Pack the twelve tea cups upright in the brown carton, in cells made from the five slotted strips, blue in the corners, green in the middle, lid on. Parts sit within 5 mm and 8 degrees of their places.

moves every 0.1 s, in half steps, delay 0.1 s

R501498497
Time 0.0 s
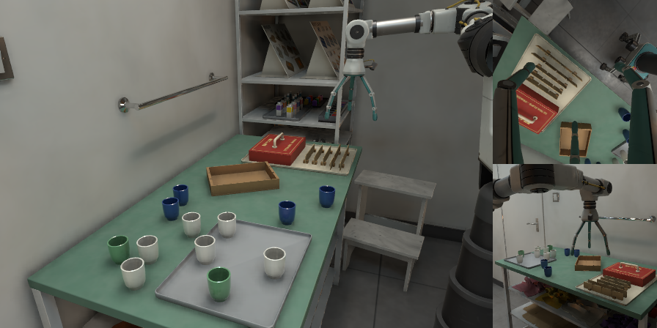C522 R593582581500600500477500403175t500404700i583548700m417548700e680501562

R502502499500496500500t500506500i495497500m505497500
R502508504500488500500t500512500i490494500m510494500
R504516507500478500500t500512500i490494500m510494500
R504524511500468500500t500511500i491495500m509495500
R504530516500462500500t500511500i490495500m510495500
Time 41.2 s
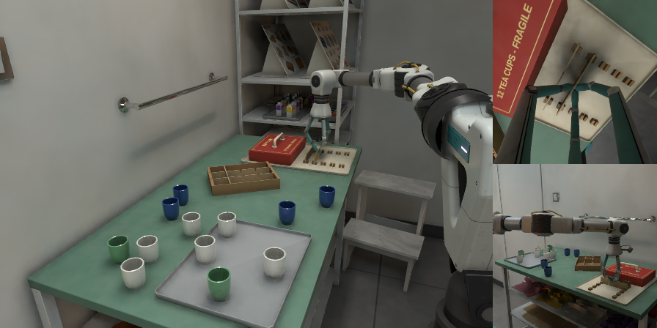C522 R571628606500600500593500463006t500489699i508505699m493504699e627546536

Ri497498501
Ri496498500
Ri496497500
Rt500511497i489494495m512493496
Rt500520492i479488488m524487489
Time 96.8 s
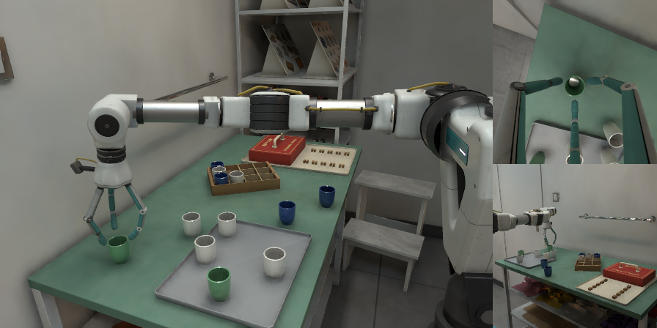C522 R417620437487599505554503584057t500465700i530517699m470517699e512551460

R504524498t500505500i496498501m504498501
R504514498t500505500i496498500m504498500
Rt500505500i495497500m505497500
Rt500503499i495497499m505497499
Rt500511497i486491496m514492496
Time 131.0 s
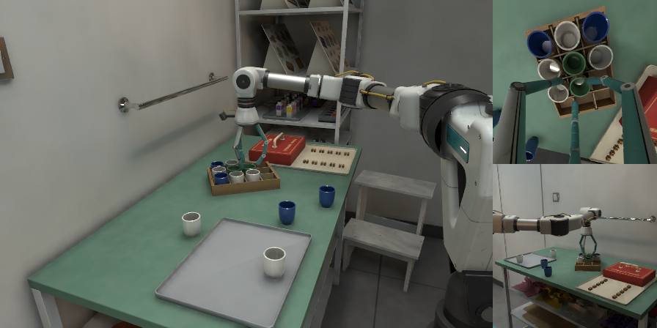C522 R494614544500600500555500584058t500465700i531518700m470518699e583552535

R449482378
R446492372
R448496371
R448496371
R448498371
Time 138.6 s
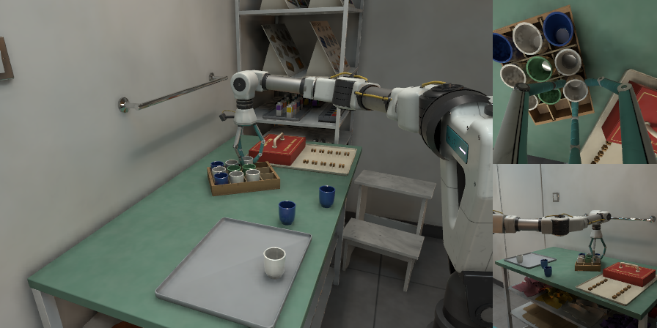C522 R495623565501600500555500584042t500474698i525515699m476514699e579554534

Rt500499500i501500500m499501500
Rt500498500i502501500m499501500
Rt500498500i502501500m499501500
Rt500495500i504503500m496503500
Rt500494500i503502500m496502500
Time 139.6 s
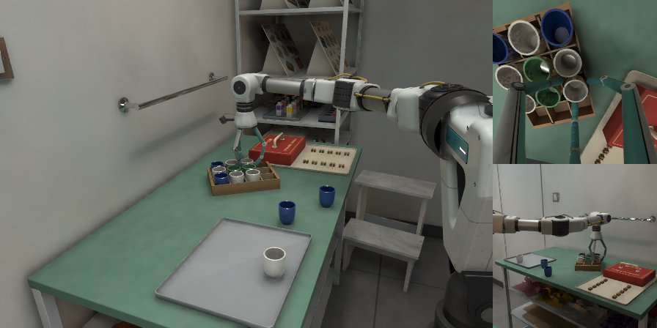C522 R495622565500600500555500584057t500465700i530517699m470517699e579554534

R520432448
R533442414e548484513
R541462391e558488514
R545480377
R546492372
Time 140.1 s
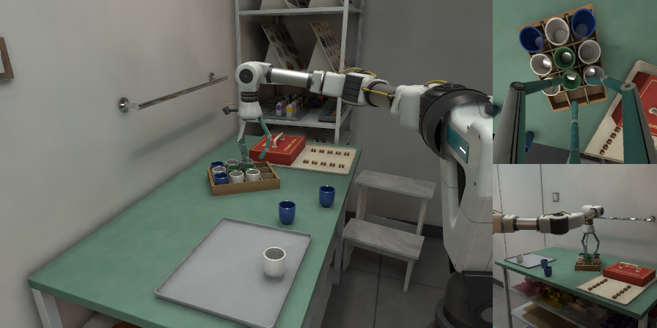C522 R501612548500600501555499584057t500465700i530517699m469517699e589550536

R546496372497500499500
R548498371
R548498371
R548498371
R546496372
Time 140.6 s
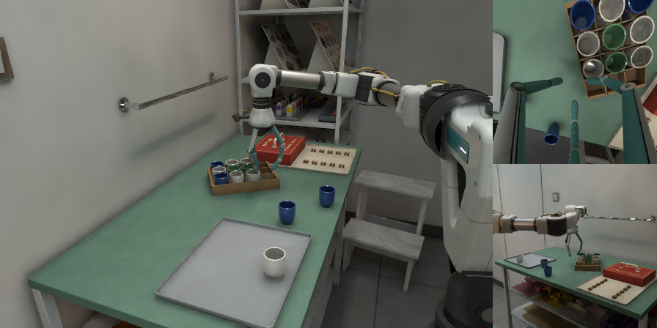C522 R510612521500600501555499584057t500465700i530517699m469517699e597551537

R546498372
R546498372
R547500374
R546502377
R544506380e478500498
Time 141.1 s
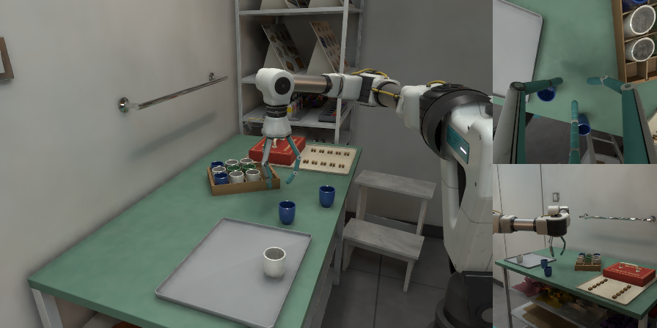C522 R520612493500600501555500584057t500465700i530517699m469517699e596552537

R538512399
R527516428
R516518459
R508518482
hold
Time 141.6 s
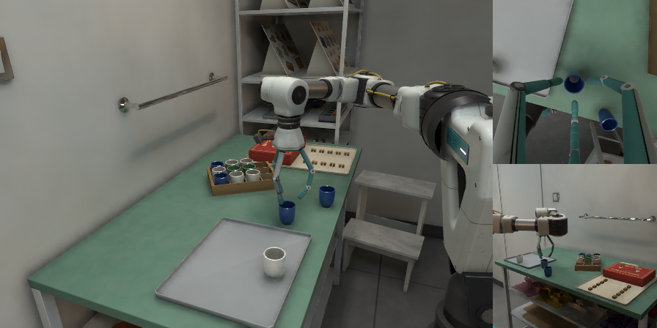C522 R525616479500600500555500584057t500465700i530517699m469517699e591552537

R503506496
R501500497
hold
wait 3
R501514497
R499530498
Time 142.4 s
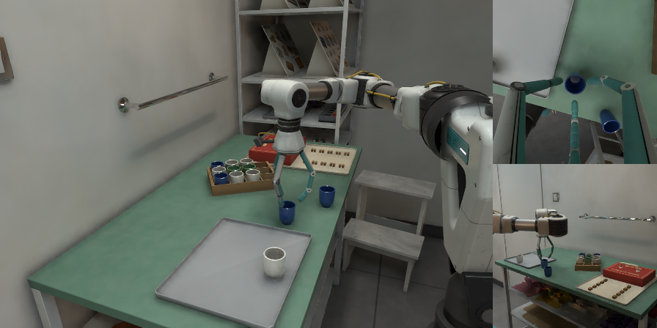C522 R525617479500600500555500584057t500465700i530517699m469517699e592553537

R499536498
R501530497t500503500i498499500m502499500
R501520497t500505500i497498500m504498500
R503512496t500505500i497498500
R502506499t500505500i497498500m504498500
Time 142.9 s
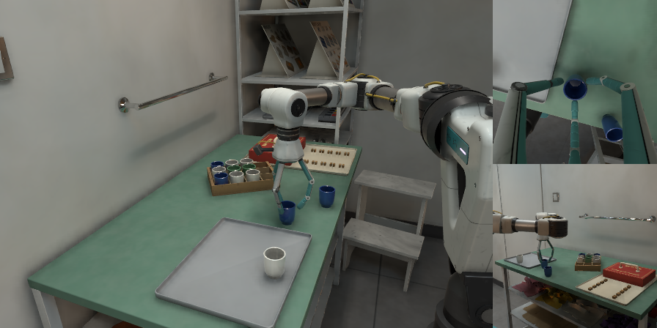C522 R525624479500600500554500584051t500469700i528516699m472516699e592554536

Rt500504500i497498500m504498500
Ri497498500m504498500
Rt500505499i495497499m505497499
Rt500514496i484491495m517490495
R501494497t500523492i473485490m527484490
R501470502t500522493i473485491m527484490
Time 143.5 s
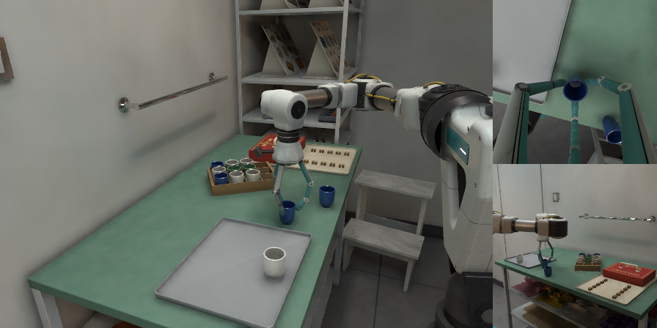C522 R525624479500600500555500584042t500474699i524514699m476515699e592555537

R500444512t500520494i475484491
R492426543i475484491m527482490
R486422578
R482434608
R479448623
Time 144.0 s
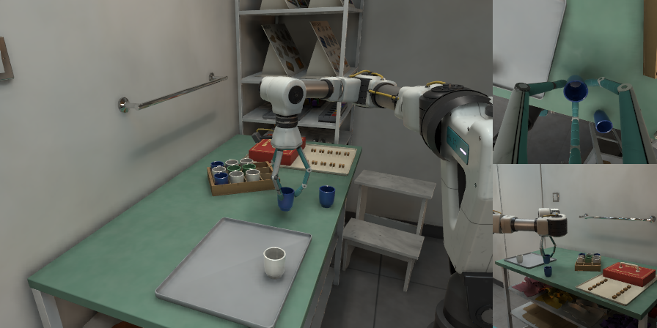C522 R523612488500600500555500584041t500475698i524515698m476515699e597551537

R478464631
R477472633
R478478635
R478482635
R477486633e507492501
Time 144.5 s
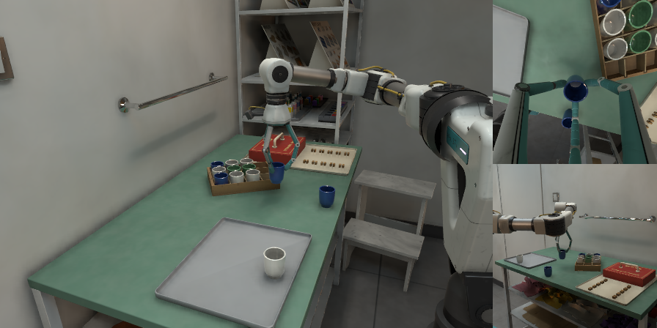C522 R518606517500600499554501584041t500475698i524515698m476515699e603550538

R477492624
R483500598
R490510565
R495514532
R499512510
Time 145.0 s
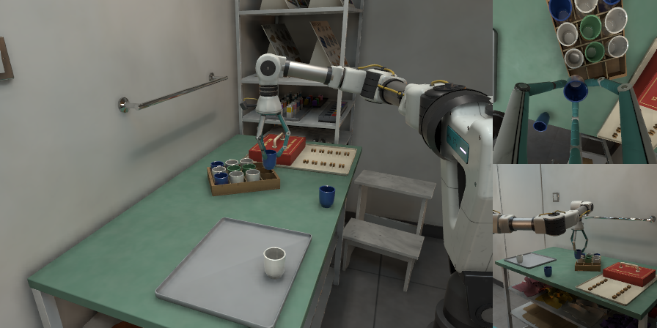C522 R515606540500600499555501584041t500475698i524515698m476515699e602549538

R500506500
R503502496501500502500t500518495i475485491m526481489
hold
hold
R501496497
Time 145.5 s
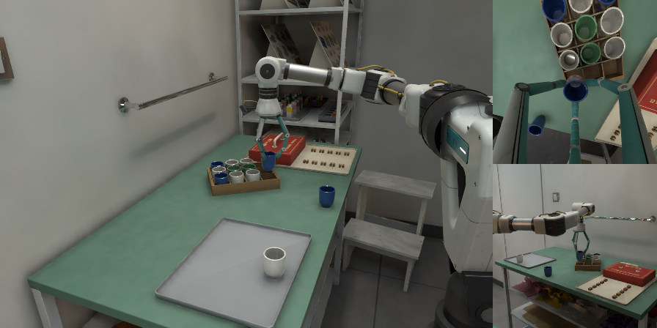C522 R514608541500600500554500584041t500474698i523514698m476514699e603549538

Rt500520494i474485491m527482489
hold
R501508497
R500528496
R499548494
R500558496
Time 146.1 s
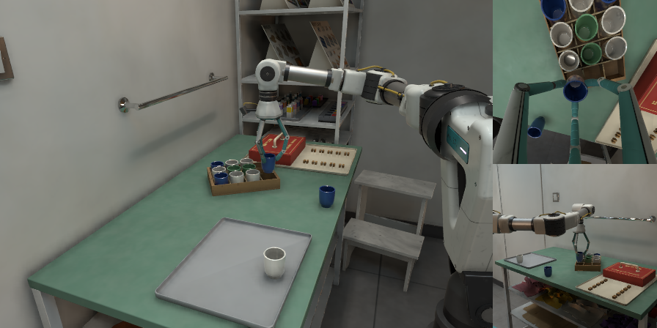C522 R514612540500600500554500584041t500474698i523514698m476514699e603550538

R500558496
R501552497
R503540496t500510498i487492497m514491496
R504524498t500501500i500500501m500500501
R501512497t500499500i501500500m499500500
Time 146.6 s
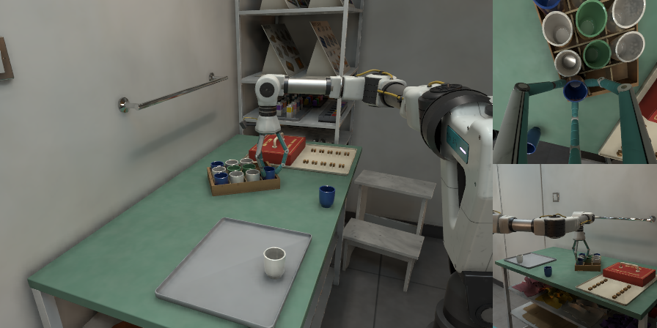C522 R514623540500600500554500584043t500474699i524515699m475515699e604552538

R501504497t500499500i501501500m499500500
Rt500498499i501501499m499501499
Rt500498500i502501500m498501500
Rt500494500i504502500m496502500
Rt500495501
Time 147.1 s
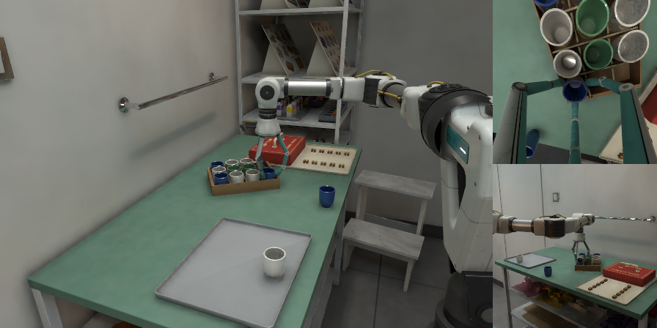C522 R514624540500600500554500584051t500469699i527516699m472516699e604552538

Ri503501500
R501482497t500498500
R503458496t500499500
R501436477
R502428442
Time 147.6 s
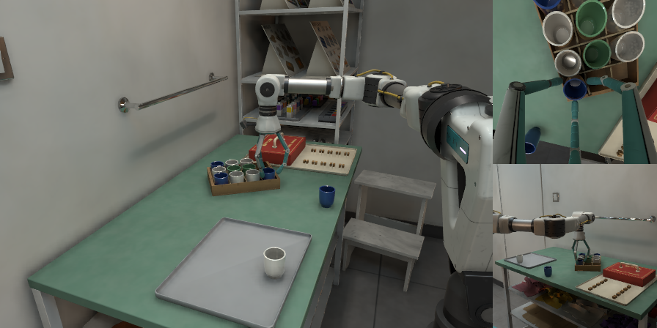C522 R514619540499600500554501584057t500465699i530517699m470518699e604551538

R501438406
R502460378
R501480365e471496498
R501492360
R500496359
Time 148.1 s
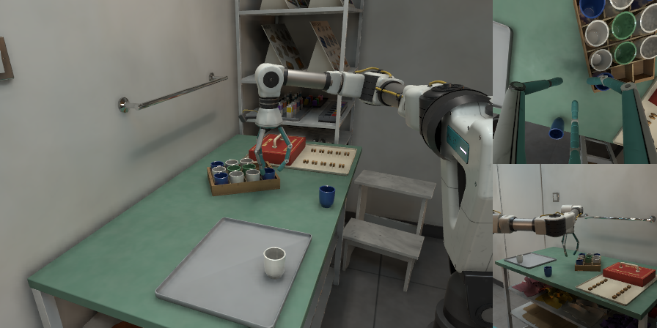C522 R513611515499600500554500584057t500465699i530517699m470517699e599550538

R502498358
R503498359
R503496359
R503496359
R500498359e418504479
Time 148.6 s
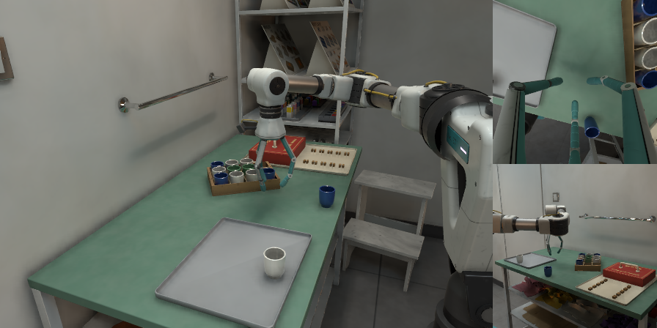C522 R513611485499600500554500584057t500465699i530517699m470517699e585552535

R500498359
R501498360
R503496359
R503498359
R503498359500500500500
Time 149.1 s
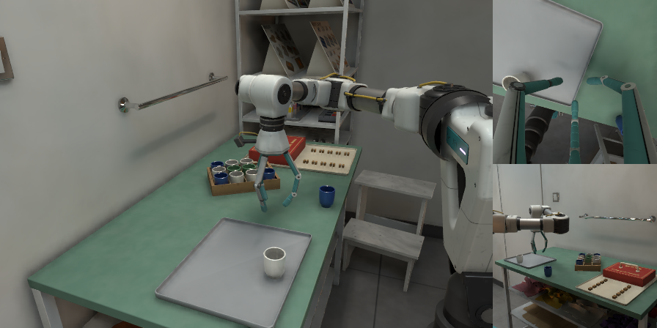C522 R513611455500600500554500584057t500465699i530517699m470517699e562553526

R501500360e393502429
R502504362
R501506365
R503512384
R502518417
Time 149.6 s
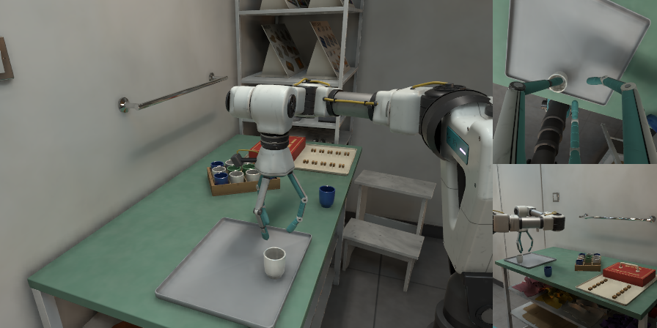C522 R512612426500600501554499584057t500465699i530517699m470517699e538554509

R503520451
R501516477
R502510492
hold
hold
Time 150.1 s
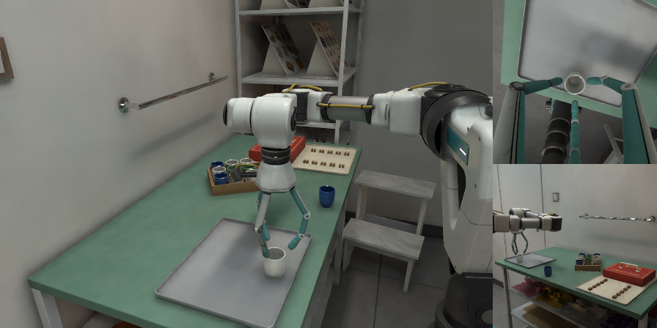C522 R512616420500600500555500584057t500465699i530517699m470517699e534556504

R501500497
hold
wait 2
R501514497
R499530498
R499538498
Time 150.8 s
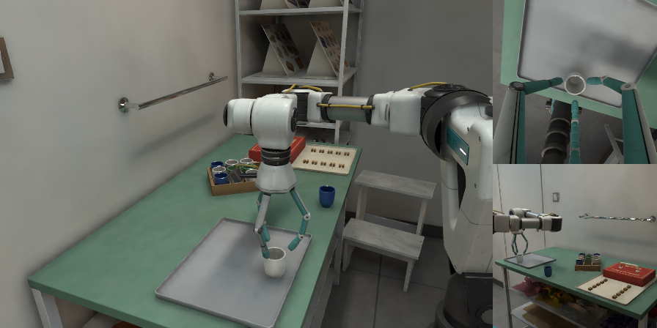C522 R512617420500600500554500584057t500465699i530517699m470517699e535557504

R499532498t500502500i499499500m502499500
R501520497500500500500t500504500i497498500m504498500
R501512497t500504500
R501506497t500504500i497498500m504498500
Rt500504500i497498500m504498500
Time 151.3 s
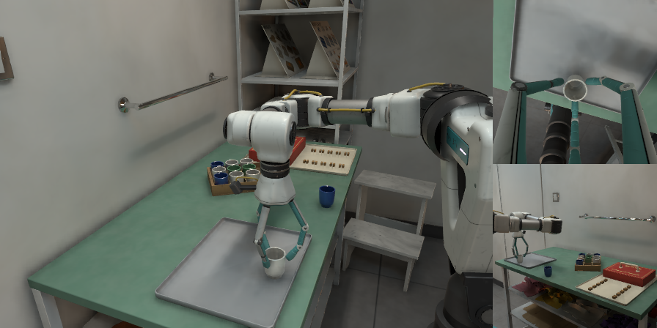C522 R512623420500600500555500584050t500469699i527516699m473516699e535560504

Rt500504500i497498500m504498500
Rt500500501i500500501m500499500
Rt500508498i489494497m512493497
R502494499t500518495i477487493m524486492
R502472504t500524492i471483489m531482488
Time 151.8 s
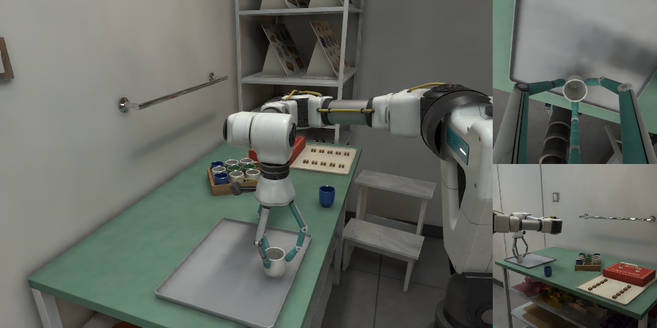C522 R512623420500600500555500584043t500472699i524514699m476514699e535560504

R501446515t500521493i473484490m528483489
R501432547t500519494i475485491m526483490
R500434584t500518495i476486492m525483491
R501448614i475486491m526483490
R499462628
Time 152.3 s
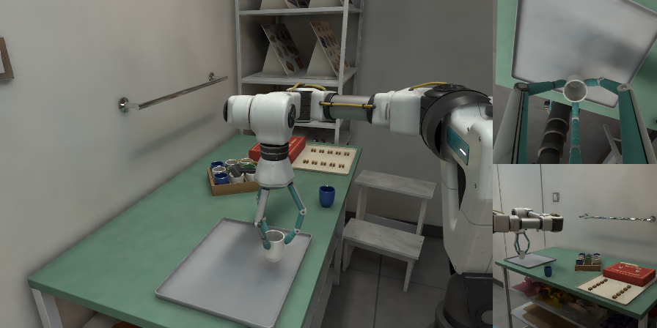C522 R512613430500600500555500584041t500474698i524514699m477515699e544554514

R500474632e609484582
R499480635e615486576
R501486634e613488566
R501488634
R501490634
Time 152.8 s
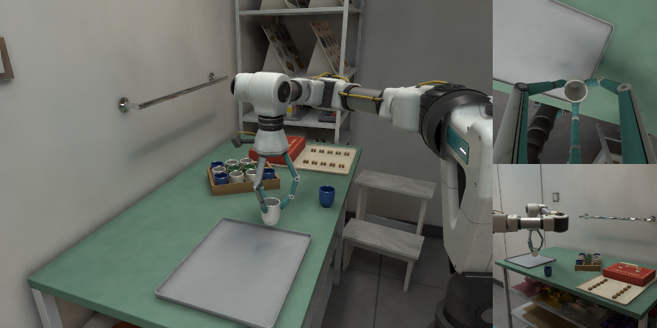C522 R512608459500600500554501584041t500474698i524514699m477515699e567551529

R499490635
R499490635
R499490635
R499488635
R499488635m526482490
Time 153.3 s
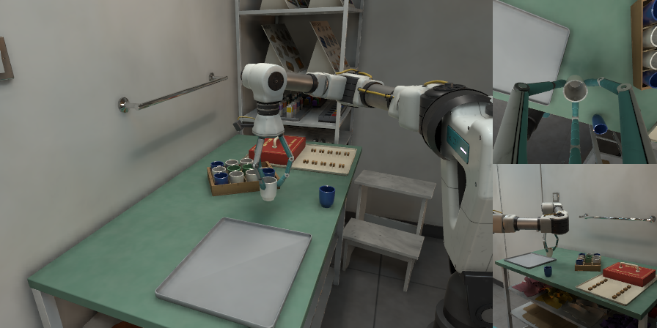C522 R512607489500600500554500584041t500474698i524514699m477515699e587551536

R499488635
R501490634
R501490634
R502490636
R500490637e520490503
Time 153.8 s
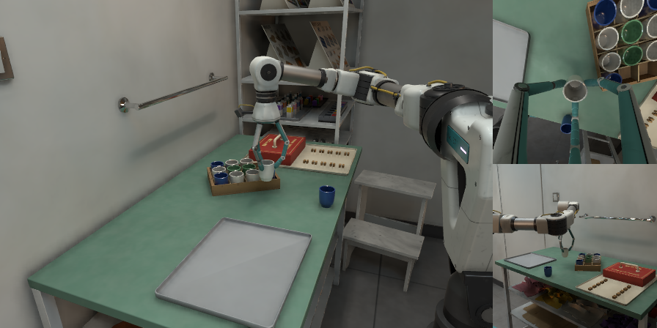C522 R511605519500600499554501584041t500474698i523514699m476514699e598550537

R499492635
R499494631
R501500623
R502508595
R501514564
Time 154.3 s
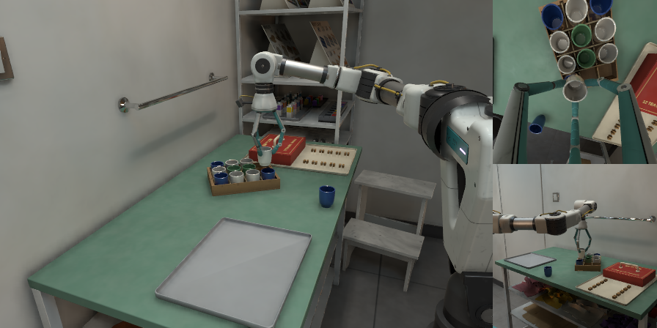C522 R511605548500600499555501584041t500474698i523514699m476514699e599549537

R500516530
R500512509
R502506499
hold
hold
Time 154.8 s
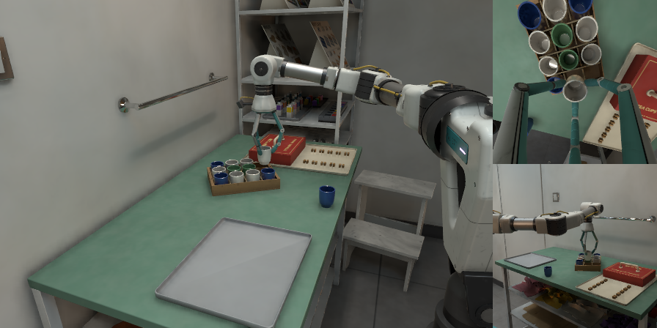C522 R511608554500600500554500584041t500474698i523514699m476514699e598549537

hold
R502518499
R502538499
R502558499
R503562496
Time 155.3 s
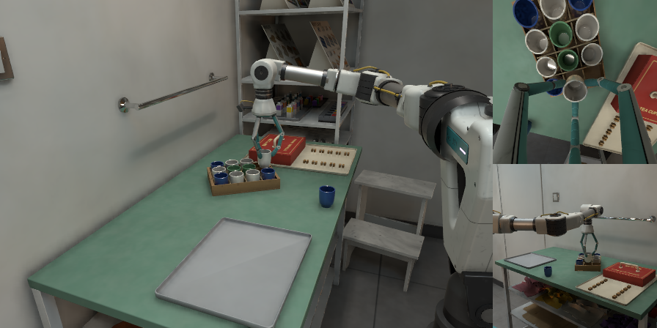C522 R511614554500600500554500584041t500474698i523514699m476514699e599551537

R503556496
R501546497t500514496i481490494m520486492
R501532497500500500500t500505499i493496498m507495498
R501520497t500499500i501500500m499500500
Rt500499500i501500500m499501500
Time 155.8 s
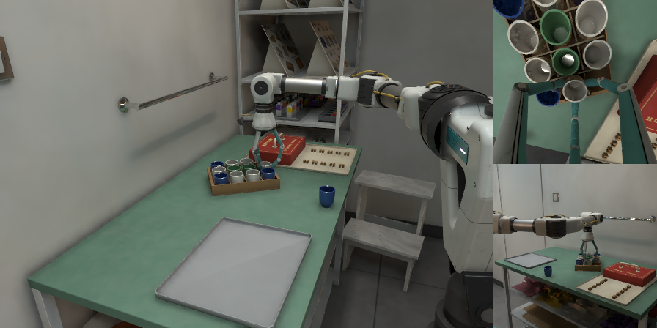C522 R511624554500600500555500584044t500472698i524515699m475515699e599553537

Rt500499500i502501500m499501500
Rt500498500i502501500m499501500
Rt500495500i504503500m496502500
Rt500494500i504502500m496502500
Rt500496501
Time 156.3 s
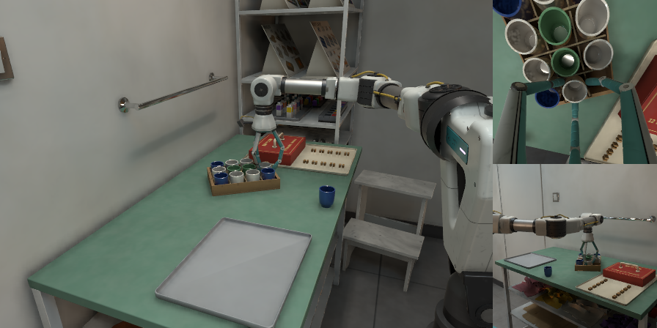C522 R511624554500600500555500584054t500467698i529517699m471517699e599553537

R501492497
R503472496m499500500
R507450492
R527434469
R552434444i501500500
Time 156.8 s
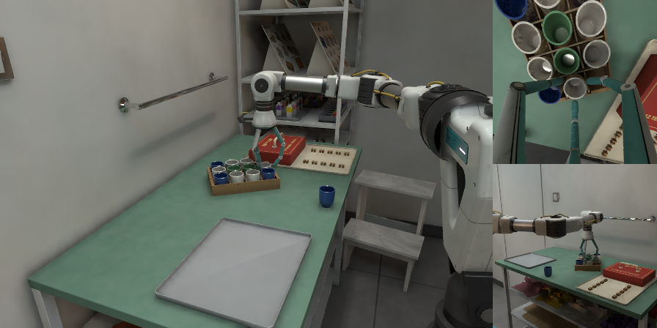C522 R513618553500600500555500584057t500465699i530517699m470518699e601552538

R575452420
R586472407
R592488402
R593494399i500500501
R595496398
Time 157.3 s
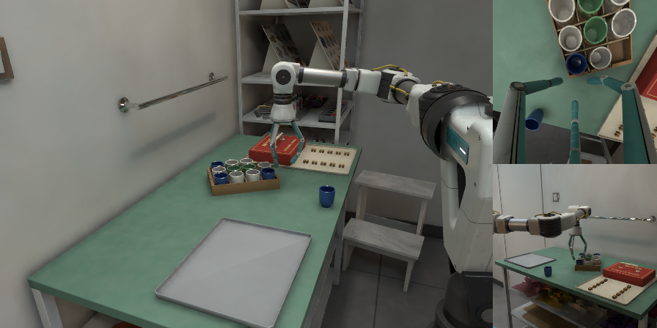C522 R530612534500600501555499584057t500465699i531517699m470518699e619548537

R595498398
R593500399
R594502401e576490481
R590504403
R585508410
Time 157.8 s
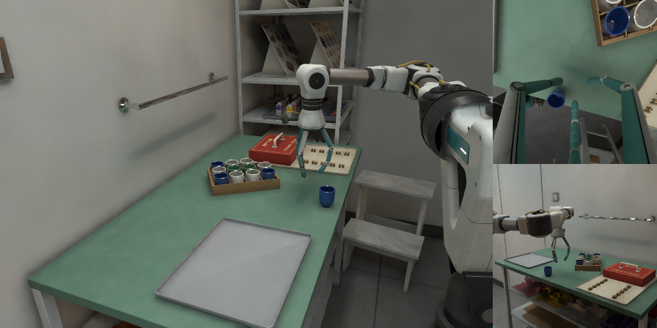C522 R550612513500600501555499584057t500465699i530517700m470518699e636545533

R565516430
R543520454
R521520475
R508514489
R503506496
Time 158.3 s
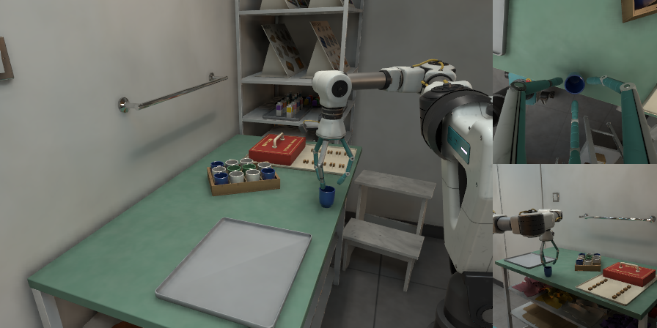C522 R559616503500600500555500584057t500465699i530517700m470518699e643544531

hold
hold
hold
R501514497
R501530497
R502538499
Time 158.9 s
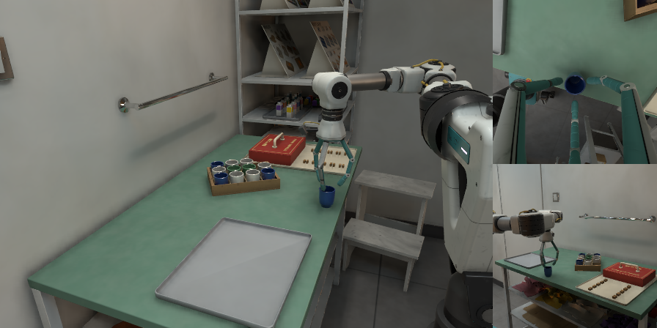C522 R559618503500600500555500584057t500465699i530517700m470518699e643544531

R501532497t500503500i497498500m502499500
R501520497t500505500i495497500m504498500
R501512497t500505500i495497500
Rt500505500i495497500m504498500
Rt500504500m504497500
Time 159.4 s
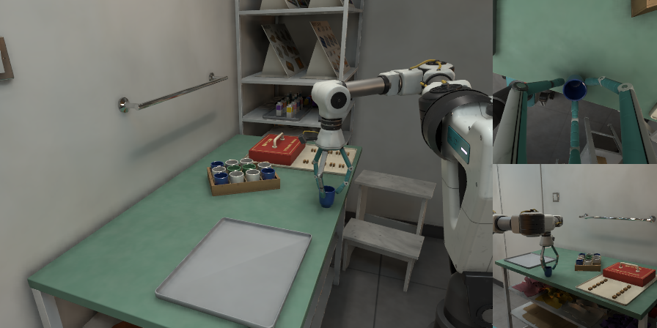C522 R559624503500600500555500584048t500470699i526515700m473516699e642544531

Rt500504499i495497498m504497499
Rt500513496i483490494m515491495
R501498497t500521493i473485490m526485491
R501494497t500521493i473484490m527485490
R498472501t500520494i473484490m527483490
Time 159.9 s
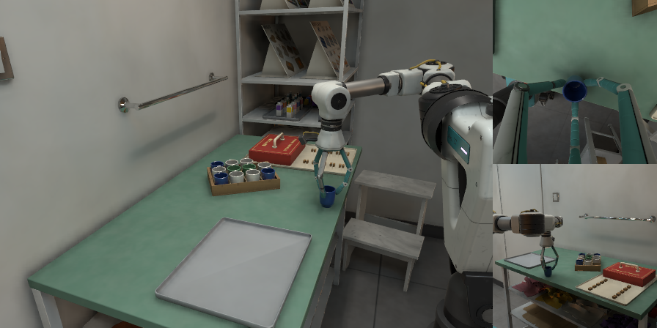C522 R559624503500600500555500584041t500474698i523514699m476515699e642544531

R493448508
R474430532t500520494i472483489m528482489
R454426557
R432438580
R425452591
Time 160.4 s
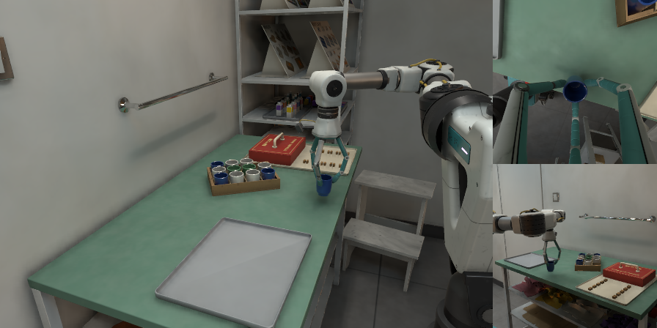C522 R553613510500600500555500584041t500474698i523513699m476515699e638544533

R421466598
R421474601
R419480602
R419482602
R419484602
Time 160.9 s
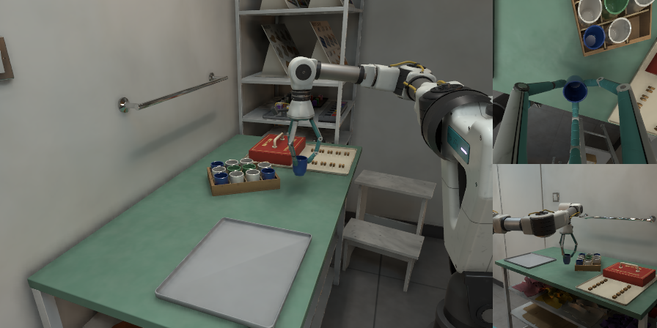C522 R536607532501600499555500584041t500474698i523513699m476515699e622547537

R419484602
R419486602e412504505
R419488602i471484489m527481489
R421490598
R426496590
